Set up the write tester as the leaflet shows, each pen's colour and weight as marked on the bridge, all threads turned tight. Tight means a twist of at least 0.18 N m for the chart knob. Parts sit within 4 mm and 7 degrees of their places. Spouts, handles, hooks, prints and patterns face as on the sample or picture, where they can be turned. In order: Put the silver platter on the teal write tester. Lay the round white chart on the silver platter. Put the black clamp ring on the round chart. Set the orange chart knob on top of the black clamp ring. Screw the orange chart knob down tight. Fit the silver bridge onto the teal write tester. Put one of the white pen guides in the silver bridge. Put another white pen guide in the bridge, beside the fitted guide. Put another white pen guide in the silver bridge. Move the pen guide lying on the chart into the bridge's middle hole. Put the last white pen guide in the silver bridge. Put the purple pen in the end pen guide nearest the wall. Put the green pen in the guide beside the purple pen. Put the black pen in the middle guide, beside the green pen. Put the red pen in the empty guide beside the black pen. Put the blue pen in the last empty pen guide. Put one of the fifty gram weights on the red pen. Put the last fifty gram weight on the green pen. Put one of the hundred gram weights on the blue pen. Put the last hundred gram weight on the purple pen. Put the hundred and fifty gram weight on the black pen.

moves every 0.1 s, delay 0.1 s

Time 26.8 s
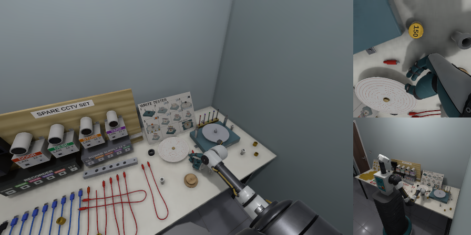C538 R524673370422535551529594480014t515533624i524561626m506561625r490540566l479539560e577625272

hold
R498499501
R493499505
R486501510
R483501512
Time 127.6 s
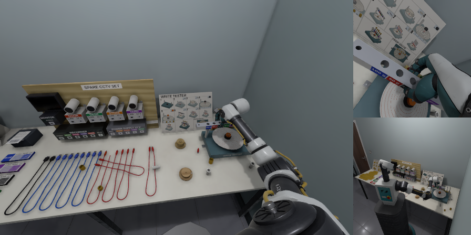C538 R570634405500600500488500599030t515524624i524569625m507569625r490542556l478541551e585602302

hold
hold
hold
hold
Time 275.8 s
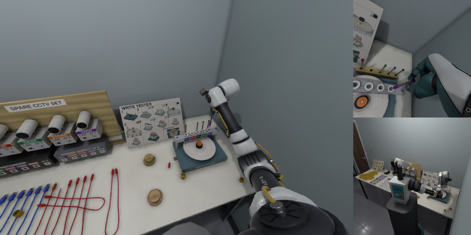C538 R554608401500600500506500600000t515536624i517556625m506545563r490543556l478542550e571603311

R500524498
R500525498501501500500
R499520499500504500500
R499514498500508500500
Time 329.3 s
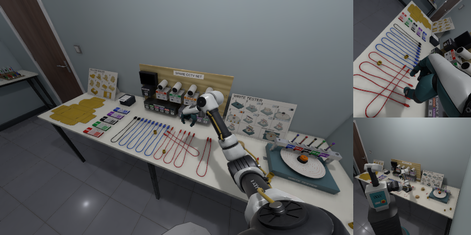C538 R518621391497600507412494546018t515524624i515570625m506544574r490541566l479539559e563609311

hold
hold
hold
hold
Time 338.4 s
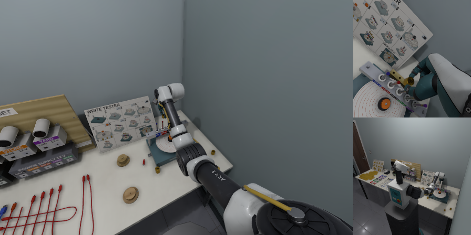C538 R482619407500600500440501580008t515530624i516562625m507545563r490542556l478541551e515601317

hold
hold
R499498498
hold
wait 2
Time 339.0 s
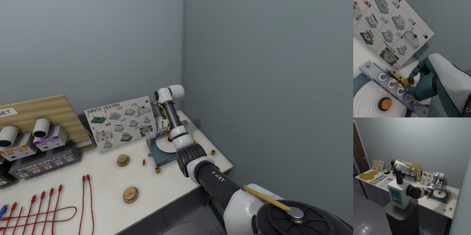C538 R482620407500600500440500580008t515530624i516562625m507545563r490542556l478541551e515601317

R496501494
R492505491
R492508491
R495508495
R498508497
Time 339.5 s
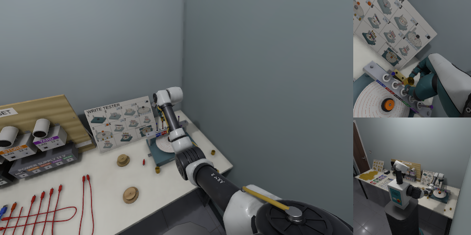C538 R480622405500600500440500580008t515530624i516562625m507545563r490542556l478541551e514603315

R498509498
R497508499
R497506499t501508498i501492498r500501500l500501500
Rt500503499i500497499l500501500
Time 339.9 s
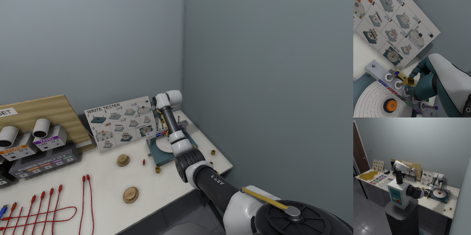C538 R479626404500600500440500580008t515530624i516562625m507545563r490542556l478541551e513604314

R499500498t500499500i500501500r500499500l500499500
Rt500497500i500503500r500499500l500499500
Rt500496500i500504500
Rt500497500
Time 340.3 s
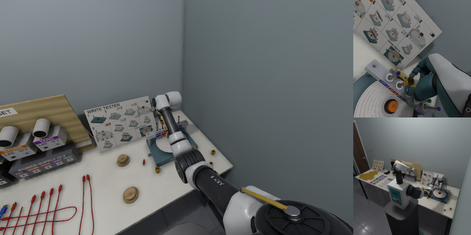C538 R479627404500600500440500580012t515528624i515565625m507545563r490542556l478541551e514605314

Rm500499503r500499502l501500501
Ri500502500m500500506r500499503l501499503
Rt500499500m500500506r500499507
Rm500500503l501499506
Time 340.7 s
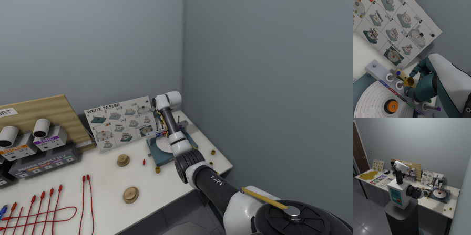C538 R479627404500600500440500580015t515526624i515568625m507544567r490541558l478540553e514605314

Rm499500502
Rm499500502r500501503
Rr500500502l500500502
Rm500500502r500500502
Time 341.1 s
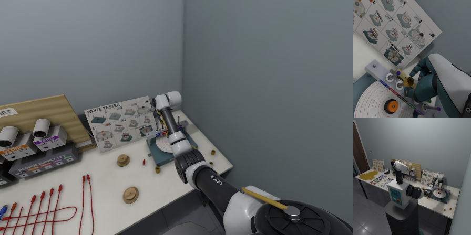C538 R479627404500600500440500580016t515525624i515569625m506544571r490541565l479539558e514605314

R500492498t500499500i500501500m500500502
R500481498m500500502l500500501
R510477493500502500500m500500502
R526485484500505500500
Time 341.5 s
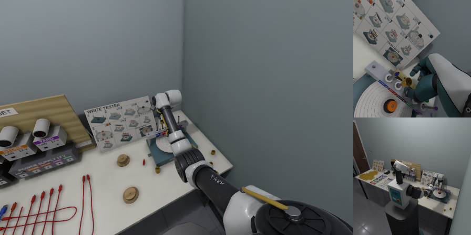C538 R480622404500600500441500580018t515524624i515570625m506544573r490540566l478539560e514604315

R541502476500508500500
R547515473500509500500m500499501
R548524472500509500500
R547528472499508500500m500500501
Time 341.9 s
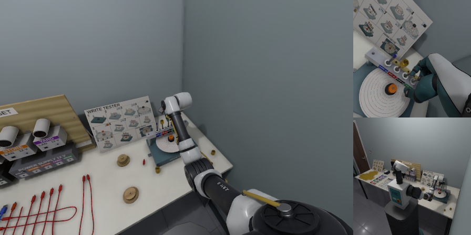C538 R496626395500600500450500586017t515524624i515570625m506543574r490540566l478539560e527616307

R546528473499508500500
R545527474500508500500
R546528473500509500500
R546528473500509500500
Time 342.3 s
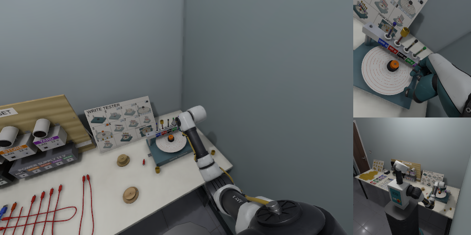C538 R514638385500600500460500591018t515524624i515570625m506544574r490540566l478539560e547625296

R546528473500509500500
R545527474500508500500
R545528474499508500500
R546528474500508500500
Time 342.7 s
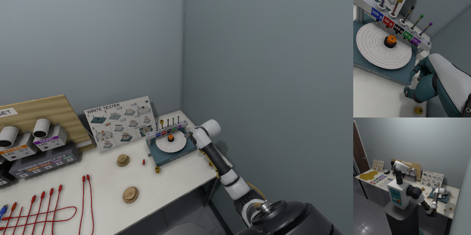C538 R531649375500600500470500595018t515524624i515570625m506544574r490540566l478539560e571625283

R545528474500509500500
R545529474500509500500
R540531477500508500500
R533532481500507499500
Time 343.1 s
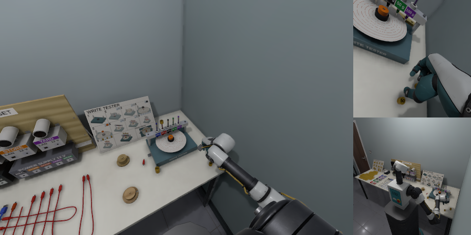C538 R548660366499600500481500598018t515524624i515570625m506544574r490540566l478539560e593614272

R524531486500506499500
R513525492500505500500
R504517497500503500500
R500508499
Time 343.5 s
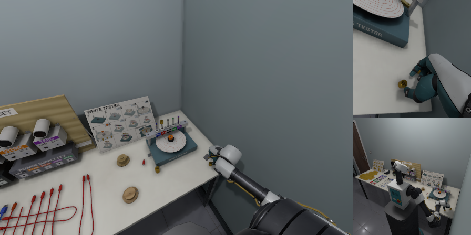C538 R555671362500600500488500599018t515524624i515570625m506544574r490540566l478539560e594614266

hold
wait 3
R499498501
hold
hold
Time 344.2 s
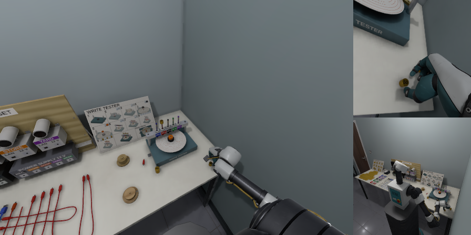C538 R555671362500600500488500599018t515524624i515570625m506544574r490540566l478539560e594615266

hold
R498506501
R497513501
R497517501
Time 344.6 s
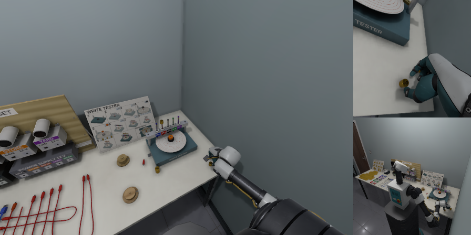C538 R555674362500600500488500599018t515524624i515570625m506544574r490540566l478539560e591617265

R498514501t500504500i499496500
R499509500
Ri500496500
R499500500t500503500i500495500
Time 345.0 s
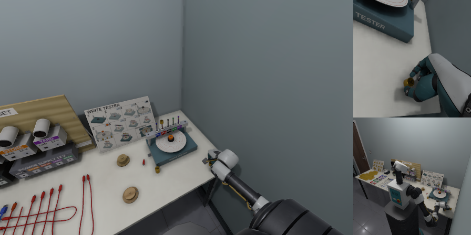C538 R554678363500600500488500599013t515528624i515567625m506544574r490540566l478539560e588620264

Rt500503500i500495500
Rt500503500i500495500
Rt500499500i500499500
Rt501503499i501495498m500500499l501500499
Rt501508498i502491497m500500497r500500497l501500497
